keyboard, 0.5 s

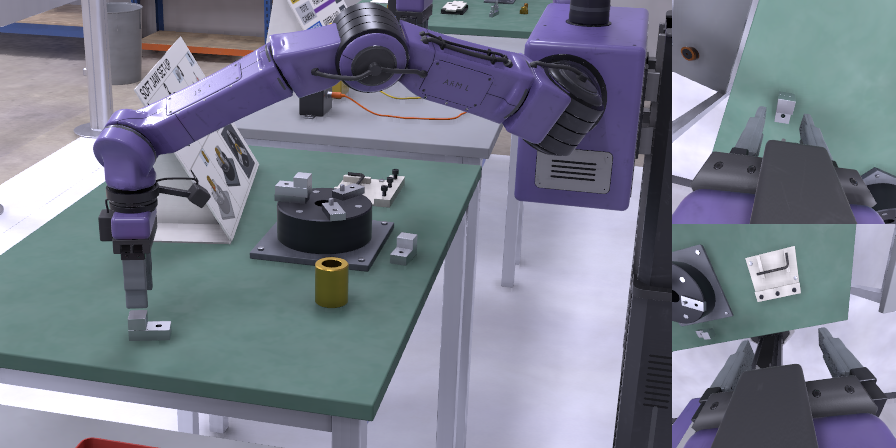R 144 446 1990, 0 100 0, 27 0 96, 94. L -265 636 1387, 1 100 -1, -5 1 100, 50. Base. Camera 708, 0 36 93, 100 -1 0

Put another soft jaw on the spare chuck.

L> a1 f40 w2 i1 q1
